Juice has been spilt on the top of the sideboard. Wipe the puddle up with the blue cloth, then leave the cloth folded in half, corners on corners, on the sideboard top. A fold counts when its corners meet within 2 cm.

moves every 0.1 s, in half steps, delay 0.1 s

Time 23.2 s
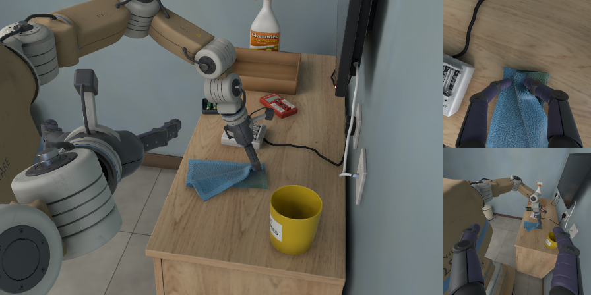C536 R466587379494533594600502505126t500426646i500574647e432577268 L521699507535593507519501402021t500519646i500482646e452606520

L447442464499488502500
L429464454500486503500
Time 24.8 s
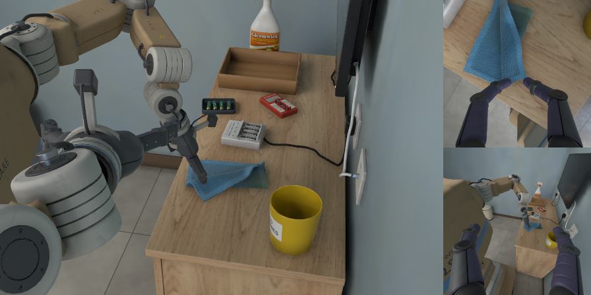C536 R466587379495533594600502505126t500426646i500574647e432577268 L487692485529595513540500408020t500519646i500482647e450604521

L513566500500508500500e512518492
L507550501
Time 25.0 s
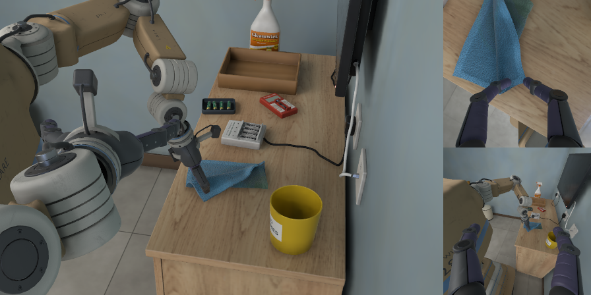C536 R466587379495533594600502505126t500426646i500574647e432577268 L489700485528595512538501408020t500519646i500482647e451606520

L500524500
L496506499
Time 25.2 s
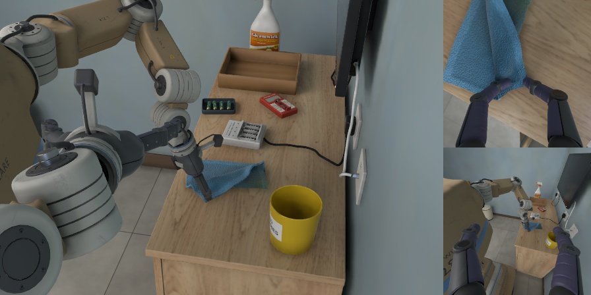C536 R466587379495533594600502505126t500426646i500574647e432577268 L489704485529595512536501407019t500518645i500482646e452608519

L497506500500502500500
hold
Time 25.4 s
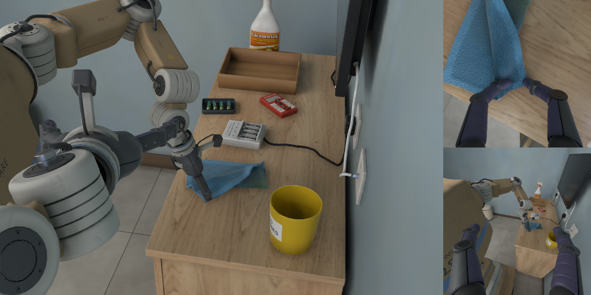C536 R466587379495533594600502505126t500426646i500574647e432577268 L489704485529595512536500407019t500518645i500482646e452608520

hold
Lt500497501i500503501
